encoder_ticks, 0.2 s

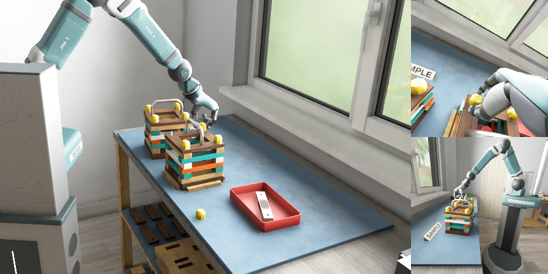R joints 58 26 113 8 22, 370 -451 176, 17 15 -97, 24 -96 -11, 16, tips 14 24 125, 15 66 126, 6 43 74. Torso joints 663. Base. Camera -1036 -507 714, 92 3 -38, 4 -100 3
2710,2349,3336,2137,2301,16,14,24,125,15,66,126,6,43,74,663,0,0,2048

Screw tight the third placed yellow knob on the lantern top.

2692,2358,3299,2183,1988,22,15,21,125,15,71,126,6,43,74,663,0,0,2048
